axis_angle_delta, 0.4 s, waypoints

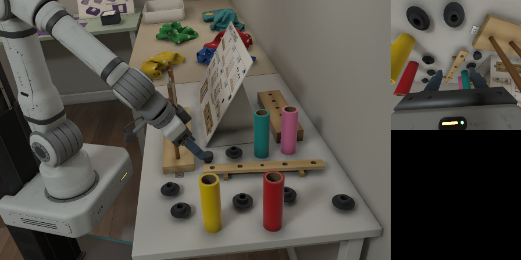R 475 6 127, 42 33 -85, -62 78 0, 66. Camera 734 -673 623, -30 80 -53, 95 29 -9

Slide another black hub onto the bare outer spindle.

position: -7.0 -4.6 -7.2; rotation: 0.19 -0.23 0.96 13.5
